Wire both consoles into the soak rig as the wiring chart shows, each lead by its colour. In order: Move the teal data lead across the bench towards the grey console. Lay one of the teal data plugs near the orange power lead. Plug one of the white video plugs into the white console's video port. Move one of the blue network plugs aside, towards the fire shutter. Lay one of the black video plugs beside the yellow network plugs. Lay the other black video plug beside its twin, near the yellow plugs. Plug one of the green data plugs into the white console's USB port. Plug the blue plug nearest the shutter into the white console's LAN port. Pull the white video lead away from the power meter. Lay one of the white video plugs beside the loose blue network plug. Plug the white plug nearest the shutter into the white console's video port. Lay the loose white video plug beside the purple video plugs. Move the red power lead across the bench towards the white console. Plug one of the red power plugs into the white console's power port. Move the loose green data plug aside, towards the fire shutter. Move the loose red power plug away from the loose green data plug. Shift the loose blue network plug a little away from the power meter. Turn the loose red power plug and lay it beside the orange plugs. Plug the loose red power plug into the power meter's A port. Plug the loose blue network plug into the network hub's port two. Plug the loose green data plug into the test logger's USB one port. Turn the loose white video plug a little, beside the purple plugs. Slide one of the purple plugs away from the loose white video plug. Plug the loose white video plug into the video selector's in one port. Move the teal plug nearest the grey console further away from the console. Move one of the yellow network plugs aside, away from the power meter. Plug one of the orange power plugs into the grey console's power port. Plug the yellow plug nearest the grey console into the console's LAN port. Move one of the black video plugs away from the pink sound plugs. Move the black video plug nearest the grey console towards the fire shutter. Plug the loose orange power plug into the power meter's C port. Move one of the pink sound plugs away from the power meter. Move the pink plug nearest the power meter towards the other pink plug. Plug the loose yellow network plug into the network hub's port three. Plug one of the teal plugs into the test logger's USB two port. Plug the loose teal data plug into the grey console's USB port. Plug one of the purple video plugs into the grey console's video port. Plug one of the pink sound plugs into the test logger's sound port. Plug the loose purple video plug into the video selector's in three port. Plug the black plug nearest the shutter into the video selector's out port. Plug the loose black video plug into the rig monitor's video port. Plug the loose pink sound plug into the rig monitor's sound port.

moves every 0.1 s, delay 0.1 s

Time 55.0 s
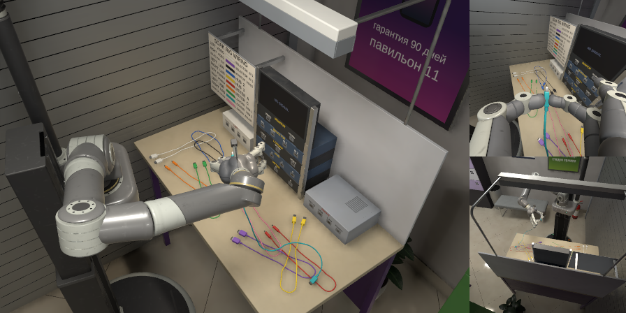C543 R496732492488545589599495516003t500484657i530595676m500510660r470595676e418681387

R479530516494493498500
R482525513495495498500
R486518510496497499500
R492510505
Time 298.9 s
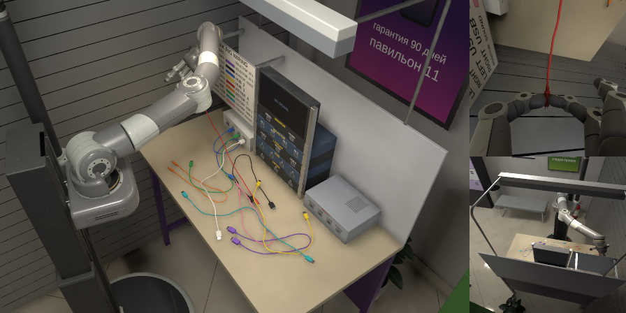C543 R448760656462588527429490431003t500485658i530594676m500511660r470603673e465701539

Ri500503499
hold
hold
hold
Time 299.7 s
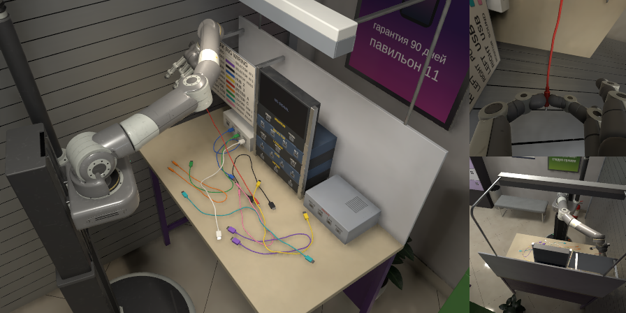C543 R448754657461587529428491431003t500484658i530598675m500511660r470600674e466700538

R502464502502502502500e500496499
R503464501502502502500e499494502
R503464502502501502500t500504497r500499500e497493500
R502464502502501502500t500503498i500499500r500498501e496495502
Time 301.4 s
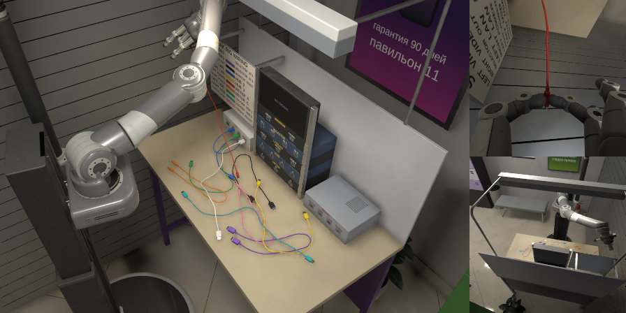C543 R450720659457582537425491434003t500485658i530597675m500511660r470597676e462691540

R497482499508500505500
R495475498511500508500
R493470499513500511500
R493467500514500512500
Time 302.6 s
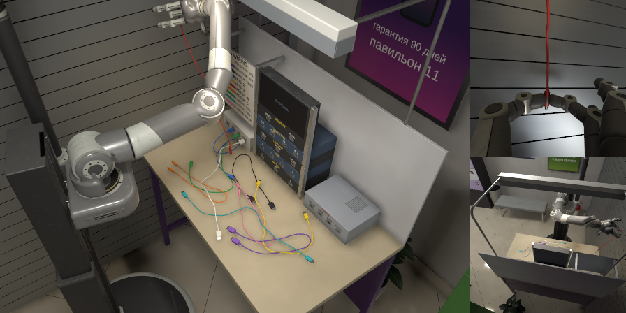C543 R441681658434531568428497431003t500485658i530595676m500511660r470595676e476705524

R495480499508500506500
R497490499t500506496i500499500m500491495
Rm500492496r500499501
R500499500501499501500t500503498m500495498
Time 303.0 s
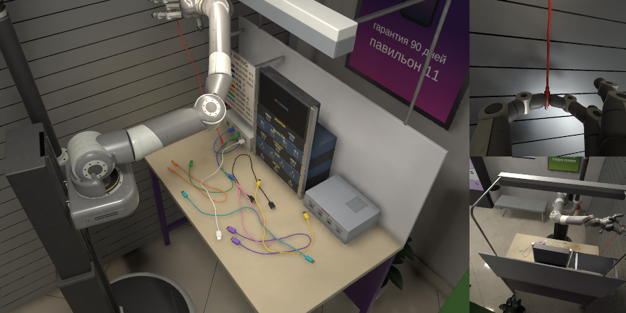C543 R439672658432518571428499431003t500485658i530594676m500511660r470595676e477709524

Ri500502500r500501500
Ri500503499r500502499
hold
hold
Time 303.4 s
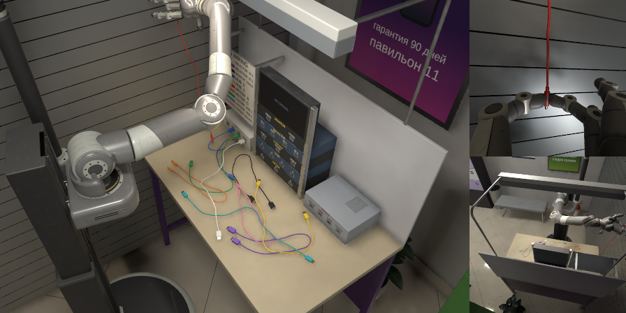C543 R439672658431517571428499430003t500485658i530596676m500511661r470595676e476710524

hold
hold
Ri500501500r500501499
hold
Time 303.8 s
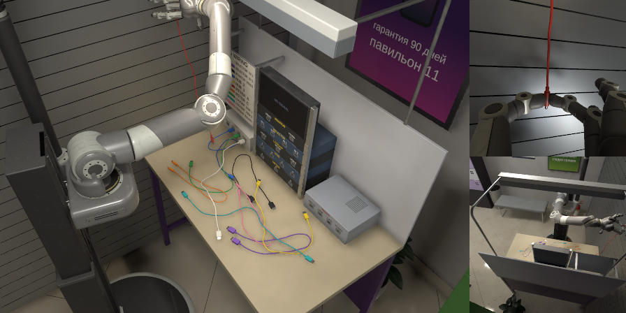C543 R439672658431517571428499430003t500485658i530597675m500511661r470596675e476710524

hold
hold
hold
hold
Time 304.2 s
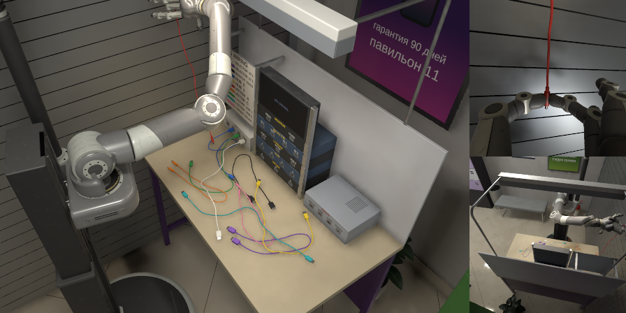C543 R439672658431517571428499430003t500485658i530598675m500511661r470597675e476710524

hold
hold
hold
hold
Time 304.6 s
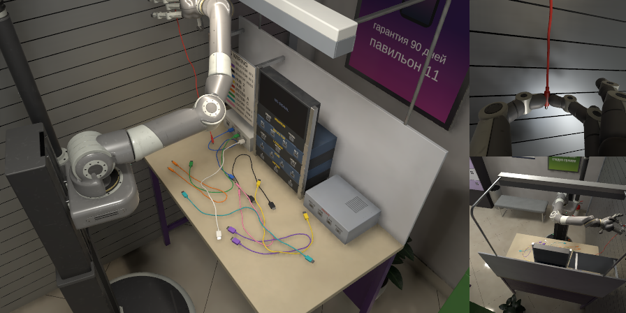C543 R439672658431517571428499430003t500485658i530598675m500511661r470597675e476710524

hold
hold
hold
hold
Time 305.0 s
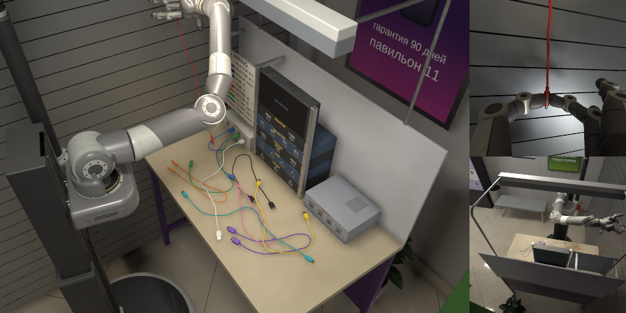C543 R439672658431517571428499430003t500485658i530598675m500511661r470597675e476710524

hold
R506495493499501500500
R512489486e505496491
R519483477e507494487
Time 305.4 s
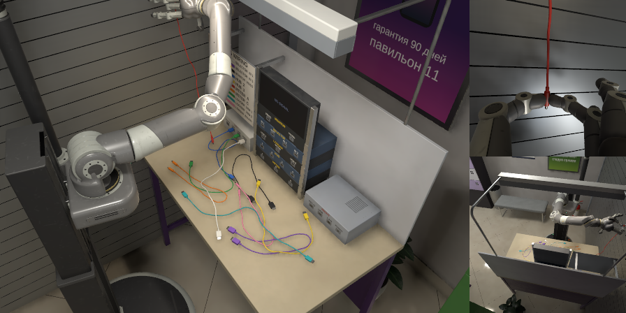C543 R439671657432517571428498431003t500485658i530598675m500511661r470597675e477709523

R523479473e508491483
R524476471t500504498m500495497e508487484
R524478471t500505497i500499500m500493496r500499501e507488485
R521490473499499499500i500498501m500492496e506497484
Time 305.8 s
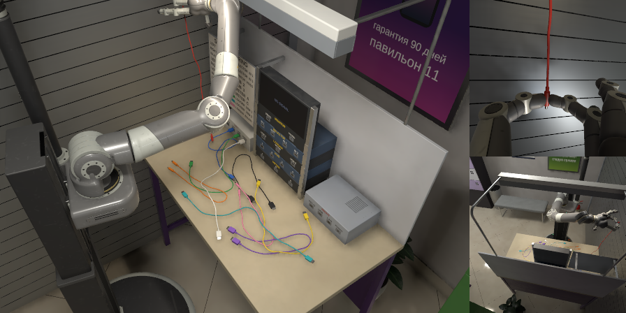C543 R449663646432517571427498431003t500485658i530598675m500511661r470597675e480706516

R518505476t500506496m500491495r500498501e507506482
R515519476498499499500t500507496i500498501m500490494r500498501e509512477
R513528473497500498500t500507495m500489493e510517475
R514529469496500497500t500507496m500490494
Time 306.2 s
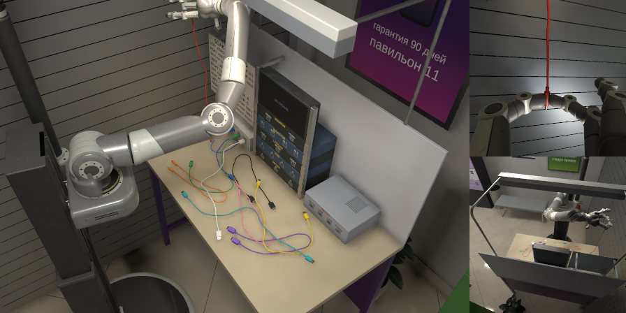C543 R457664635432519571428498431003t500485658i530596676m500511660r470596676e484707507

R516526466496499497500m500489494
R517523464495499496500
R517523464494499495500t500507495
R517523464493499495500e504502473
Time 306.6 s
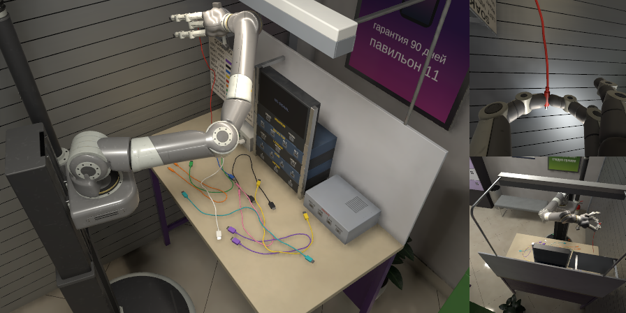C543 R464676620433527570427497431003t500485658i530595676m500511660r470595676e488713493

R517522465492499495500e503499475
R516521467492499494500e502496476
R514519469493499494500
R512516475493499495500
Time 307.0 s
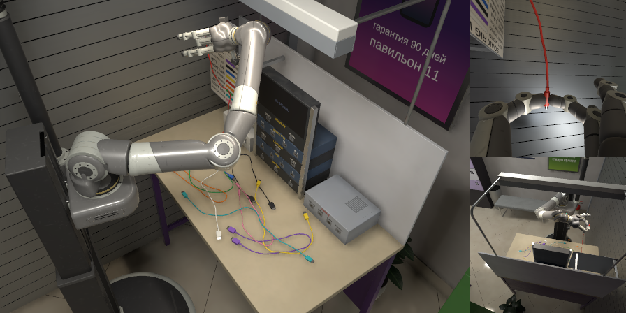C543 R471686604436539566427496432003t500485658i530595676m500511660r470595676e489714481

R509513482494499496500
R505507491
Rt500506496m500491495
Ri500499500m500492496
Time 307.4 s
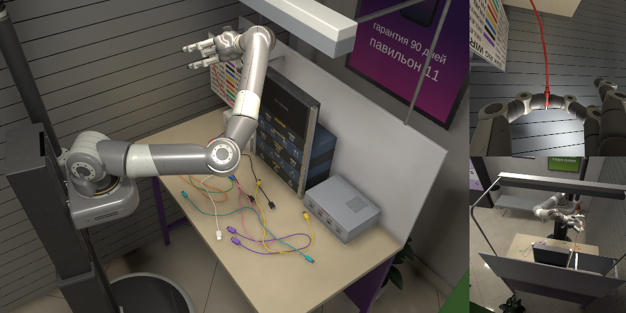C543 R475692596438547563427495432003t500485658i530595676m500511660r470595676e489713474

Rt500503498m500495498r500499501
Ri500501499r500501500
Ri500503499
Rr500502499
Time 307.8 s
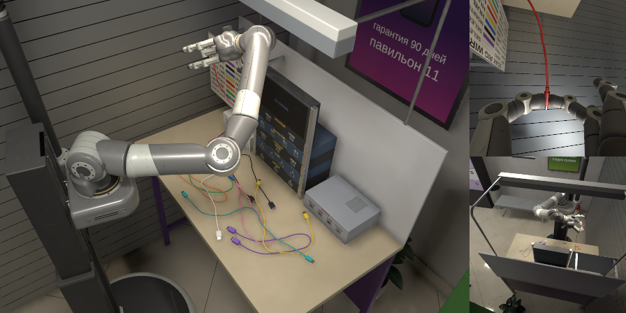C543 R476692596438547563427495431003t500485658i530594676m500511661r470595676e489712474

hold
hold
hold
hold
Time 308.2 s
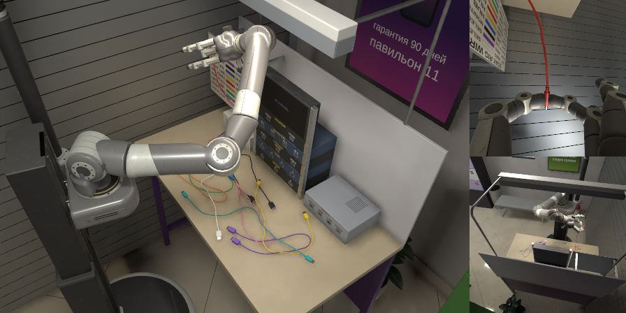C543 R476692596438547563427495431003t500485658i530597675m500511661r470597675e489712474

hold
R490498505
R479495511501500501500e501503506
R468492515502500502500
R461491517503500502500
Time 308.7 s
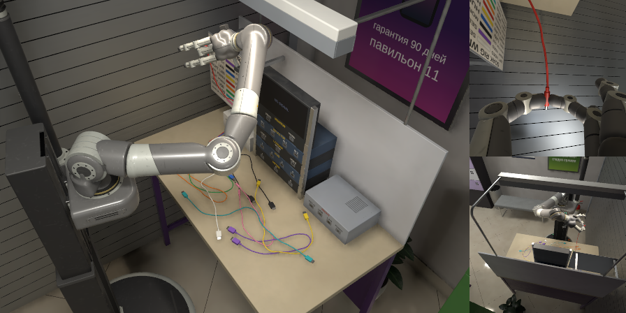C543 R471691598437546563427495431003t500485658i530597675m500511661r470597675e489712475

R457490516503500502500t500504497m500495497
R456491515502500502500t500505497i500499500m500494496r500499500
R455493515502500502500m500492496
R454494515502500502500t500506496i500499500m500491495
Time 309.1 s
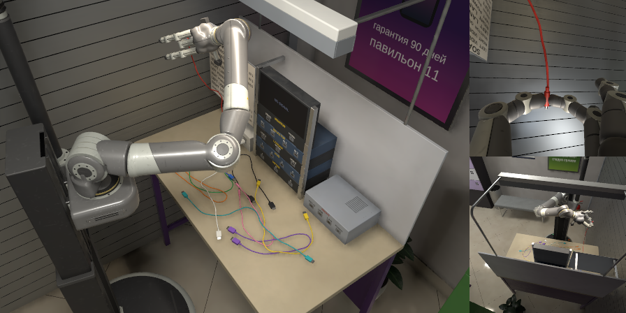C543 R453687605436542564428495431003t500485658i530596676m500511660r470596675e489712479

R454494514503500502500t500507496m500490495r500499501
R454494512i500499500m500489494e499507518
R453496511502500501500e499507519
R453497512502500501500t500506496i500499501m500491495e498499517
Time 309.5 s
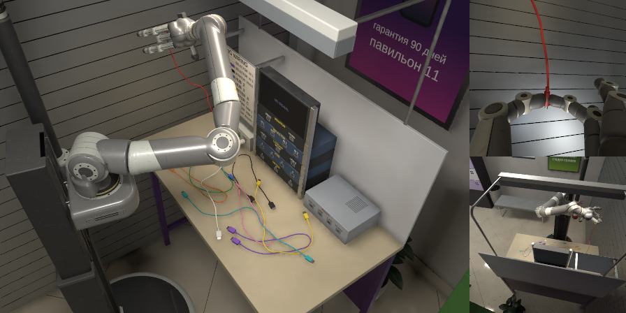C543 R432684612435539565428496431003t500485658i530595676m500511660r470595676e489711485

R452498510502500501500m500492496r500499500e498493514
R452498509502500502500m500491495e497492516
R453499509t500507495m500490494e497491516
R453500508501500501500m500489494e496488517
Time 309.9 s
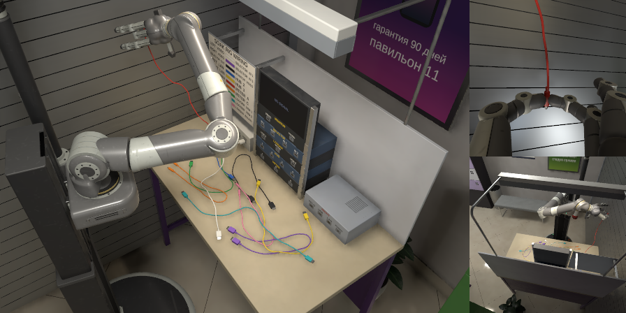C543 R411683617434537566428496431003t500485658i530594677m500511660r470594677e488709493

R454500507502500501500e495486517
R458501506e495487516
R466501504e495487514
R474501503
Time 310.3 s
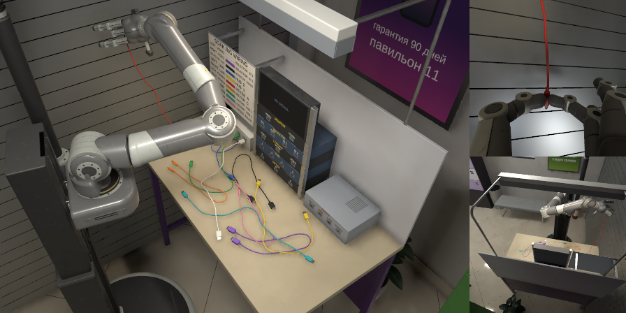C543 R391683620434535567428496431003t500485658i530594677m500511660r470594676e486703500

R486501501
Rt500505496m500493496
Rt500505497m500494497
R501499500t500504498i500501499m500496498r500501500
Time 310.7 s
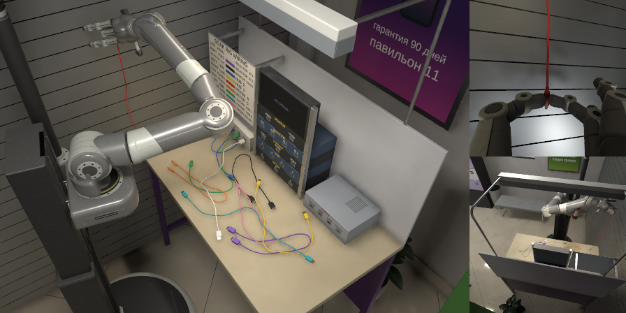C543 R384684621434535567428496431003t500485658i530594677m500511660r470594676e484699503

Ri500502499r500502499
Rr500502499
Ri500502499r500502499
hold
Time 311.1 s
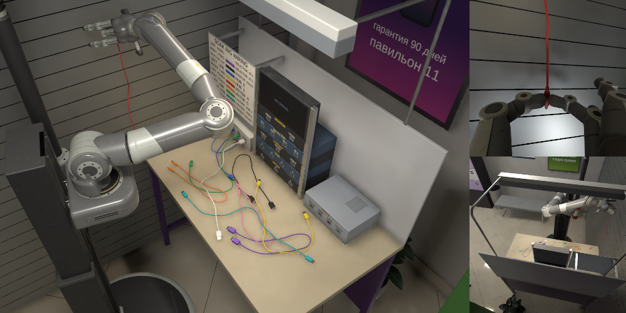C543 R384683621434535567428496431003t500485658i530596676m500511660r470596676e484699503

hold
hold
hold
hold
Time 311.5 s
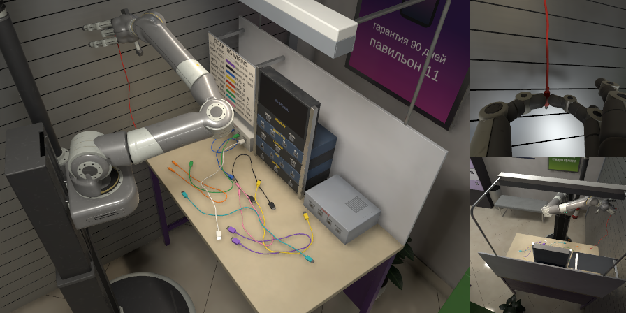C543 R384683621434535567428496431003t500485658i530597675m500511660r470597675e484699503

hold
hold
hold
hold
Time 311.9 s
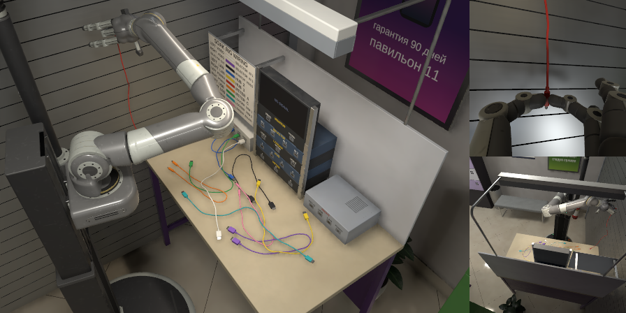C543 R384683621434535567428496431003t500485658i530597675m500511660r470597675e485699503

hold
R510504499
R521508498499500499500
R532511498497500498500
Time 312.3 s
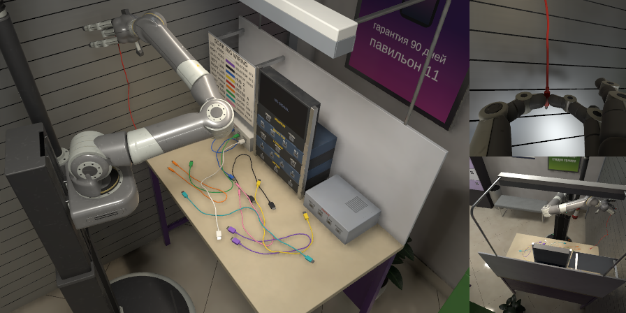C543 R385684621434535567428496431003t500485658i530597675m500511660r470597675e485700502

R537512497496500497500t500504497m500495498e504511488
R540513496495500497500t500505497m500494497r500499500e504512487
R541513495495500496500t500505496i500499501m500493496e504508485
R542513494495500496500t500506496m500491496r500499501e503503486
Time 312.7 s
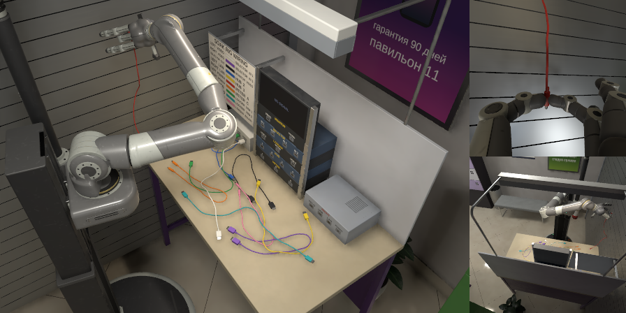C543 R401690620436540565428495431003t500485658i530597675m500511660r470596675e487706496

R542512493495500496500t500507495i500498501m500490495r500499501e503502485
R541512492494500496500m500489494e502500488
R541512491494500495500e502499487
R541512491495500495500
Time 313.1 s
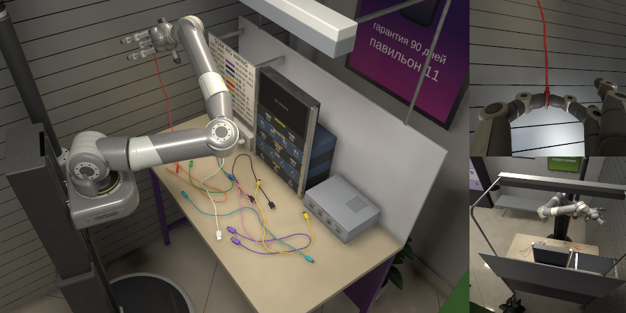C543 R420695616438549562427494431003t500485658i530595676m500511660r470595676e488708490

R541512490494500496500
R540511489494500496500
R540511488494500495500e500492491
R540511487494500495500e500493493
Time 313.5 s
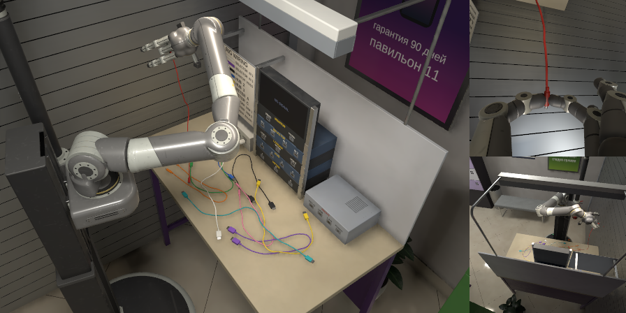C543 R438701612441557557427494432003t500485658i530595676m500511660r470595676e489706484

R540511487494501495500e500491492
R540511487494501495500e500490492
R539512485493500495500e499491493
R539512485493500495500e499489494
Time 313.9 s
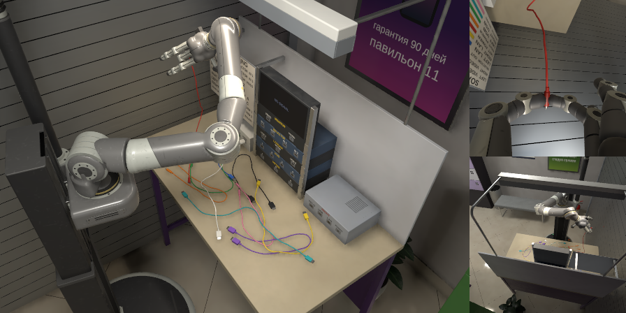C543 R456706605446566552426493433003t500485658i530595676m500511660r470595676e489704480

R538513484493500494500e499489495
R537512483493500494500e499489496
R537513482493500495500
R535513482493500495500
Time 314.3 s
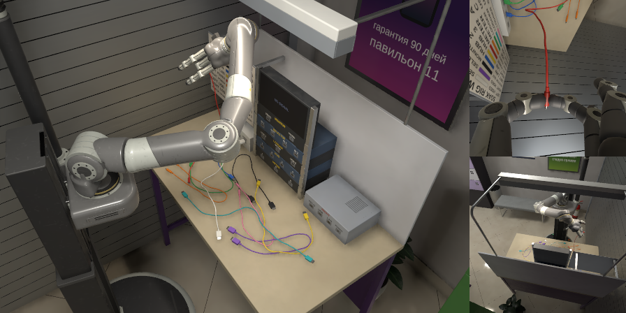C543 R473712598451574545426492433003t500485658i530595676m500511660r470595676e489700478

R532512482493500494500
R525510485494500495500e499495499
R518508489496500496500e499497498
R510505494e500497500
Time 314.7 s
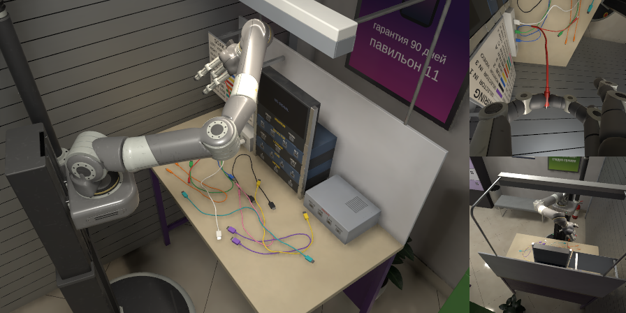C543 R487717590456581538426491434003t500485658i530595676m500511660r470595676e488696476

Rm500491495r500499500
Rt500504497i500499500m500495498
Ri500501500m500496498r500501500
Ri500502499r500502499
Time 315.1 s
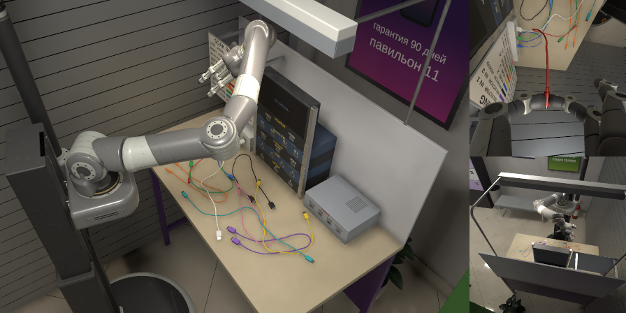C543 R490719588458583537426491434003t500485658i530594676m500511660r470594676e488696476

Rr500502499
Ri500502499r500502499
hold
hold
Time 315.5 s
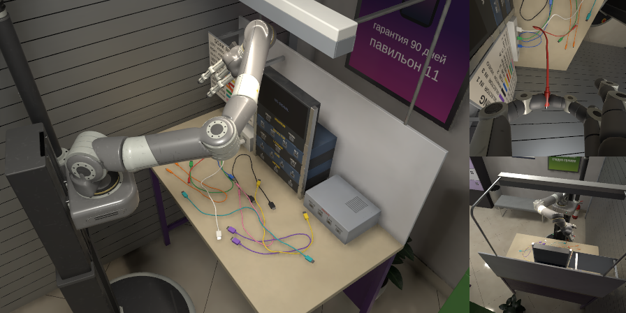C543 R490719588458583537425491434003t500485658i530596676m500511661r470596676e488696476

hold
hold
hold
hold
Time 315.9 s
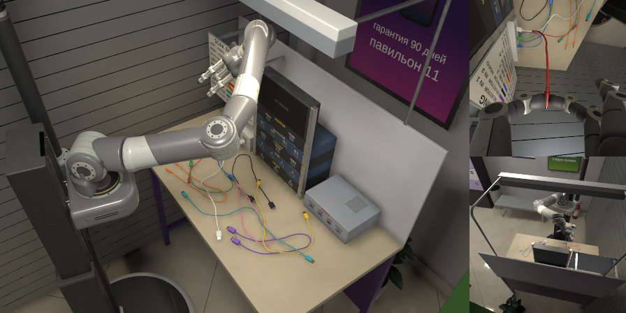C543 R490719588458583537425491434003t500485658i530597675m500511661r470597675e488696476

hold
hold
hold
hold
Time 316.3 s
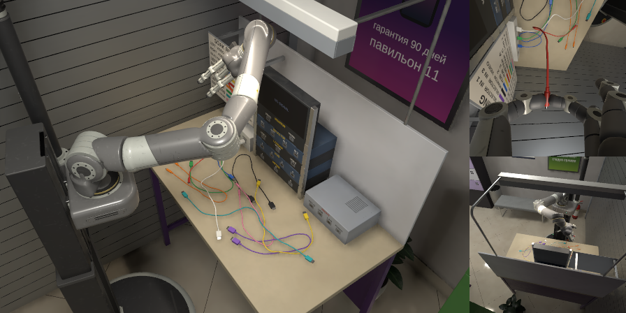C543 R490719588458583537425491434003t500485658i530597675m500511661r470597675e488696476

hold
hold
hold
hold
